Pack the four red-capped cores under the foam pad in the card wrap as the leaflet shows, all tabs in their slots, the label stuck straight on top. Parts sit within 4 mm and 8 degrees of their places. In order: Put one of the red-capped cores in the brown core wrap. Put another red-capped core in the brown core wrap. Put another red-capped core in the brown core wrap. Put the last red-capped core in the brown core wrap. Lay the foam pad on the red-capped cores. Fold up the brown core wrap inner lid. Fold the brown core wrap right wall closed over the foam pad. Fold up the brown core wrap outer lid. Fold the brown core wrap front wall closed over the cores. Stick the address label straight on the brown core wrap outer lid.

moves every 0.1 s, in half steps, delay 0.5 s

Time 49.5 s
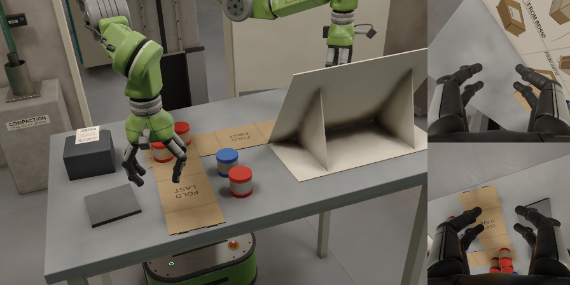C532 R458629433500600500400500495058t518463647i518537647m482537646r482463646e429566505 L576626540500600500462500408057t519536646i518464646m482463646r482537646e510580578

hold
hold
R511494509500516500500t500498500i500502500m500502501r500499501
R526494513500530500500t500494500i500506500m500506501r500494501
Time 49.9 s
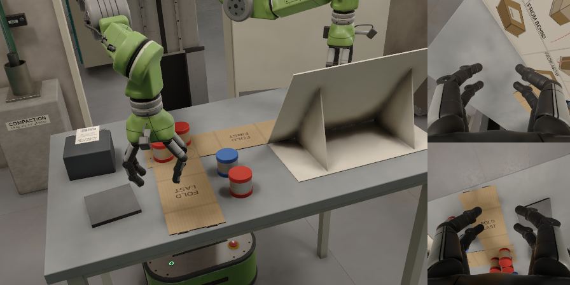C532 R458630432500600500400500495058t518463647i518537647m482537646r482463646e429565504 L576626539500600500462500408057t519536646i518464646m482463646r482537646e511580578

R533496516500538500500m500506500r500494500
R533498516500538500500
R533498516500538500500
R533500518500538500500
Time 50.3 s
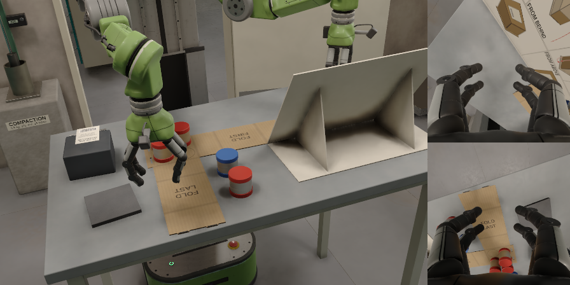C532 R459629433500600500400500499058t518463647i518537647m482537646r482463646e429566504 L576626540500600500462500408057t519536646i518464646m482463646r482537646e511580578

R533498518499538498500
R532498517499538498500
R532500517500538500500
R532500517500538500500
